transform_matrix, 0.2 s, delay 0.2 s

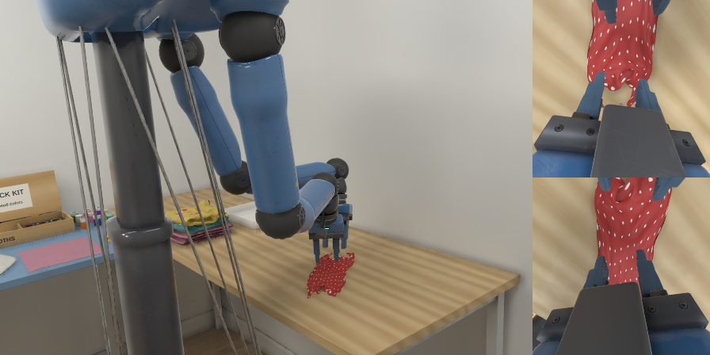R 403 90 854, 12 21 -97, 87 -49 0, 42. L 476 158 854, -19 -17 -97, -65 76 0, 46. Base. Camera -304 -1041 1368, 42 88 -20, 89 -44 -7
right matrix: 0.470 0.874 0.120 0.403 0.848 -0.485 0.212 0.090 0.244 0.003 -0.970 0.854; gripper: 0.042
left matrix: -0.733 -0.652 -0.193 0.476 -0.630 0.758 -0.169 0.158 0.256 -0.003 -0.967 0.854; gripper: 0.046
base: 0.000 0.000 0.000

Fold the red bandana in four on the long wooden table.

right matrix: 0.456 0.882 0.120 0.406 0.855 -0.471 0.215 0.094 0.246 0.005 -0.969 0.852
left matrix: -0.735 -0.651 -0.192 0.476 -0.628 0.759 -0.169 0.159 0.256 -0.003 -0.967 0.853
